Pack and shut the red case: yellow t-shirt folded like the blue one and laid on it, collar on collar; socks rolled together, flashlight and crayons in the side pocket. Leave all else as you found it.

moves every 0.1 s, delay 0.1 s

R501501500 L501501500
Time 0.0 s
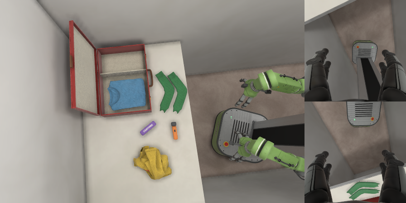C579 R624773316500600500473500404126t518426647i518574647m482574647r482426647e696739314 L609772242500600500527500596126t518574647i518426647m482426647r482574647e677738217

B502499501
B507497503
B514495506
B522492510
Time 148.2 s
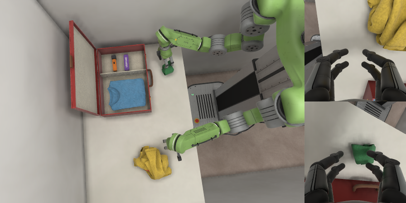C579 R517799376508598483545481413057t518463647i518537646m482536647r482464647e588752378 L525787247500600500402500481034t518525647i518475647m482475647r482525647e597739272

R508493486507500503500t500494500i500505500m500506500r500494500
R508494485507500503500t500498500i500502500m500502500r500498500
R508493485507500503500t500494500i500506500m500506500r500494500
R508493486506500503500m500504500r500496500
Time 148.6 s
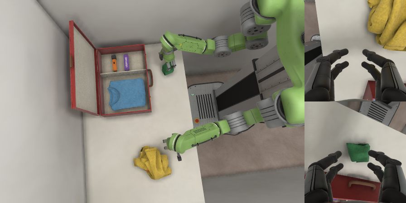C579 R520795371503600493546493411065t518459647i518540646m482541647r482459647e593752376 L525787247500600500402500481034t518525647i518475647m482475647r482525647e597739272

R505496491504500502500
Rt500499500
hold
hold
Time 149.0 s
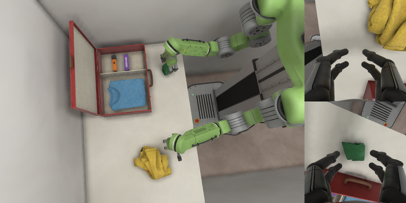C579 R521793367500600500546500411073t518455647i518544646m482544647r482456647e595752375 L525787247500600500402500481034t518525647i518475647m482475647r482525647e597739272

R500508501t500498500i500502500m500502500r500498500
R500514501i500503500m500503500r500497500
R499517501t500497500i500504500m500504500r500496500
R499516501
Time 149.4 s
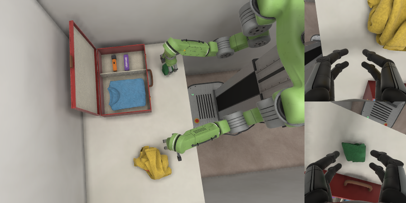C579 R521796368500600500546500411076t518454647i518546646m482546647r482454647e595753375 L525787247500600500402500481034t518525647i518475647m482475647r482525647e597739272

R499517501t500496500i500504500m500504500r500496500
R499516501t500497500
R500515501i500502500m500502500r500498500
R501513501
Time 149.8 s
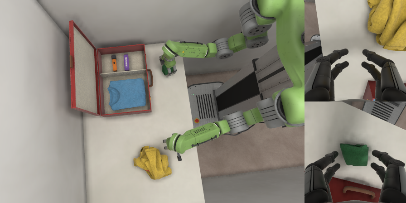C579 R520803368501600500546499411084t518450647i518550647m482550647r482450647e595756375 L525787247500600500402500481034t518525647i518475647m482475647r482525647e597739272

R501513500
R501513500
R501513500
R501512500
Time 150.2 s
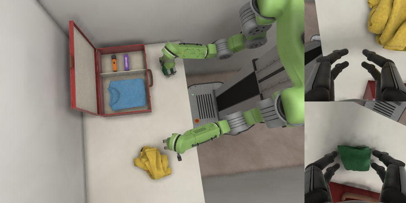C579 R520808368500600500546500411085t518450647i518550647m482550647r482450647e596758375 L525787247500600500402500481034t518525647i518475647m482475647r482525647e597739272

R501508500
hold
hold
Rt500503500i500498500m500498500r500502500
Rt500506500i500493500m500493500r500506500
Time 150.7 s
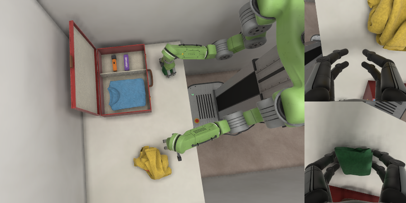C579 R520811368500600500546500411085t518450647i518550647m482550647r482450647e596759375 L525787247500600500402500481034t518525647i518475647m482475647r482525647e597739272

Rt500503500i500498500m500498500r500502500
Rt500499500i500498500m500499500r500501500
Rt500505500i500491500m500491500r500510500
Rt500513499i500480498m500480498r500520498
Rt500520498i500473496m500472496r500528496
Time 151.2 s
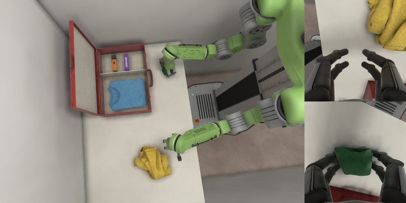C579 R520811368500600500546500411076t518453647i518545647m482546647r482454647e596759375 L525787247500600500402500481034t518525647i518475647m482475647r482525647e597739272

Rt500497500i500506500m500506500r500494500
hold
Rt500487501
Rt500495500i500508500
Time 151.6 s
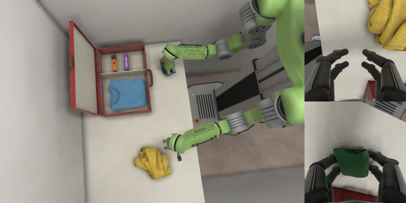C579 R520811368500600500546500411061t518460647i518537646m482537646r482463646e596759375 L525787247500600500402500481034t518525647i518475647m482475647r482525647e597739272

Ri500503500m500503500r500496500
Rt500501500i500499500m500499500r500501500
Rt500506500i500491500m500492500r500508500
Rt500502500i500498500m500498500r500502500
Rt500507500i500491500m500491500r500509500
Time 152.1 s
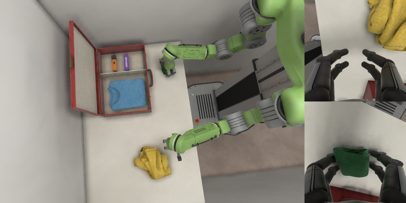C579 R520811368500600500546500411070t518456647i518543646m482543647r482457647e596759375 L525787247500600500402500481034t518525647i518475647m482475647r482525647e597739272

Rt500501500i500499500m500499500r500501500
Rt500501500i500501500m500501500
Rt500501500i500501500m500501500r500501500
Rt500505499i500493499m500493499r500507499
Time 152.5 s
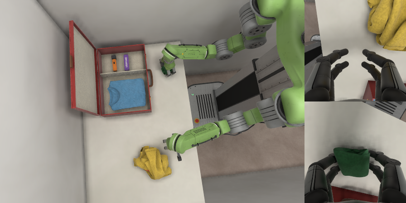C579 R520811368500600500546500411062t518460647i518539646m482539647r482461647e596759375 L525787247500600500402500481034t518525647i518475647m482475647r482525647e597739272

Rt500510499i500485498m500485498r500514498
Rt500515498i500478496m500478496r500521496
Rt500519496i500474493m500474493r500525493
Rt500515497i500481495m500481495r500518495
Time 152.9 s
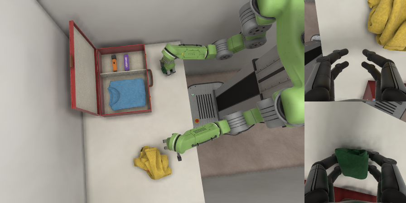C579 R520811368500600500546500411034t518473645i518522644m482523644r482477644e596759375 L525787247500600500402500481034t518525647i518475647m482475647r482525647e597739272

Rt500508498i500491498m500490498r500509498
Rt500500501i500501502m500500502r500500502
Rt500493502i500511504m500510503r500492503
Rt500489503i500517505m500515504r500486504
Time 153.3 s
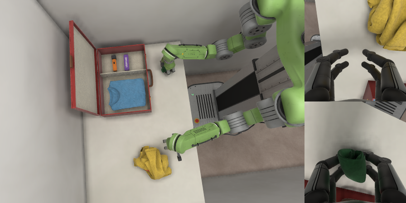C579 R520811368500600500546500411017t518480644i518514643m482515643r482484643e596759375 L525787247500600500402500481034t518525647i518475647m482475647r482525647e597739272

Rt500490502i500516503m500515503r500486503
Ri500511502
Ri500504500m500504500r500496500
Rm500501500r500498500
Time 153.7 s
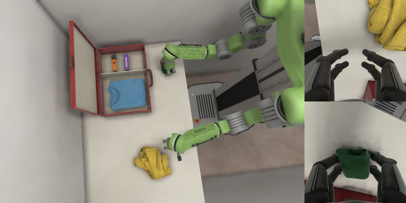C579 R520811368500600500546500411044t518470646i518530647m482530647r482471647e596759375 L525787247500600500402500481034t518525647i518475647m482475647r482525647e597739272

Rt500502500i500497500m500497500r500502500
Rt500504499i500494499m500494499r500506499
Rt500511497i500484496m500484496r500516496
Rt500517495i500476492m500476492r500525492
Rt500516495i500477492m500477492r500523492
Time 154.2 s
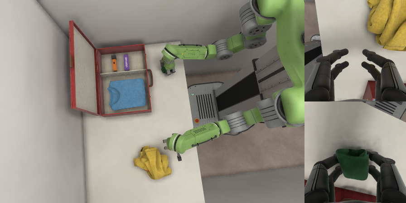C579 R520811368500600500546500411028t518477645i518521644m482520644r482479644e596759375 L525787247500600500402500481034t518525647i518475647m482475647r482525647e597739272

Rt500511497i500485495m500485495r500515495
Rt500505500i500495500m500494499r500507499
Rt500502501i500500502m500498501r500503501
Rt500501501i500501502m500500501r500501501
Rt500500501i500501501m500500501r500500501
Rt500500501i500501501m500501501r500500501
Ri500502501m500501501r500499501
